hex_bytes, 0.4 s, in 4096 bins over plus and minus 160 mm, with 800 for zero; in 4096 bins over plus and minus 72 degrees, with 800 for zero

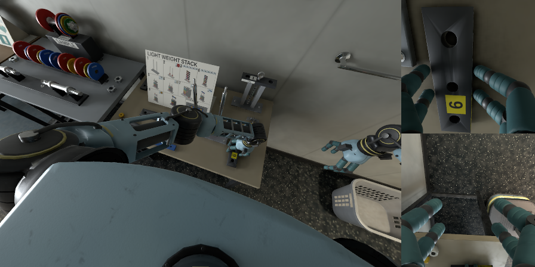R 544 551 153, 0 100 0, -27 0 -96, 64, tips 19 -40 131, 19 40 131, -19 40 131, -19 -41 131. L 206 695 240, -7 100 2, 95 7 -30, 54, tips 18 15 131, 19 -56 131, -19 -55 131, -19 15 131. Base. Camera 713, 0 90 44, 100 0 0

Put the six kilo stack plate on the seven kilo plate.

8008008008008008006CF800800800800800800800800800800800800800800800800800800BC98016DB764800A0F7CA800A0A7C98006626FE800800800
